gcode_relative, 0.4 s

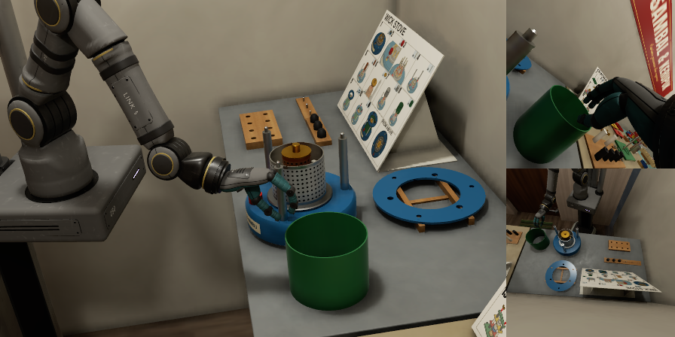R 538 -150 152, 55 -10 -83, 82 -14 56, 22, tips 12 22 105, 20 57 106, 5 57 105. Base. Camera 679 -1088 734, -17 87 -46, 98 14 -10

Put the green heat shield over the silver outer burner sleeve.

G91 G1 X0.5 Y0.3 Z-3.5 A0.0 B0.0 C0.0 S22.1
